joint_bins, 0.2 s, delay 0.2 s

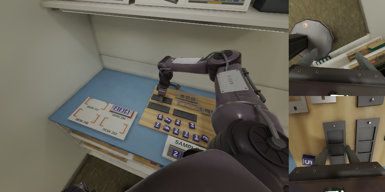R joints 92 57 -120 66 -64 12 67, 516 -474 25, 0 0 -100, -57 82 0, 51. L joints -33 9 -19 138 -39 -106 -27, 240 121 30, 7 10 -99, 99 7 7, 110. Torso joints 709. Base. Head -34 46. Camera 120 -48 641, 57 -39 -72, -57 -82 0

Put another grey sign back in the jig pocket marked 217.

135 131 130 132 120 127 127 96 128 128 128 128 128 128 128 255 128 128 128 128 128 128
